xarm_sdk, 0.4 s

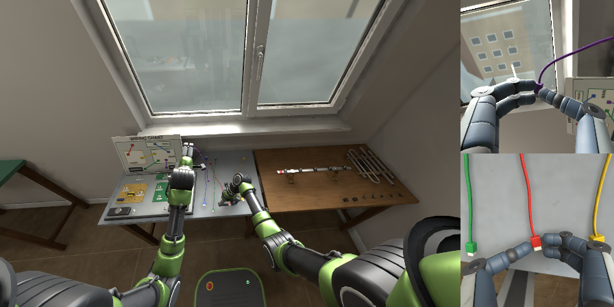R 509 -30 763, -1 0 -100, 29 -96 0, 15, tips 0 -16 128, 12 16 130, -12 15 130. L 634 153 1146, 100 -1 0, 0 26 -97, 3, tips 0 10 129, 12 -10 131, -12 -9 130. Base. Camera 112 -6 1668, 67 -5 -74, -7 -100 0
right.set_servo_cartesian([508.8, -30.1, 762.8, -179.8, 0.3, 16.8])
right.set_gripper_position(100)
right.move_thumb(0.0, -16.5, 128.4)
right.move_index(11.5, 15.7, 129.9)
right.move_middle(-11.5, 15.3, 130.3)
left.set_servo_cartesian([634.0, 153.5, 1146.5, -89.9, 15.0, -90.3])
left.set_gripper_position(19)
left.move_thumb(0.0, 10.4, 128.7)
left.move_index(11.5, -10.0, 130.7)
left.move_middle(-11.5, -9.0, 130.4)
base.move(0.0, 0.0, 0.0)

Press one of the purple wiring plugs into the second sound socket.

right.set_servo_cartesian([508.7, -29.9, 763.1, -179.8, 0.2, 16.9])
right.set_gripper_position(176)
right.move_thumb(0.0, -22.0, 128.9)
right.move_index(11.5, 20.9, 130.9)
right.move_middle(-11.5, 20.7, 130.3)
left.set_servo_cartesian([633.8, 153.5, 1146.6, -89.9, 15.0, -90.3])
left.set_gripper_position(0)
left.move_thumb(0.0, 5.1, 126.4)
left.move_index(11.5, -2.3, 125.8)
left.move_middle(-11.5, -2.2, 126.1)
base.move(0.1, 0.1, 0.0)
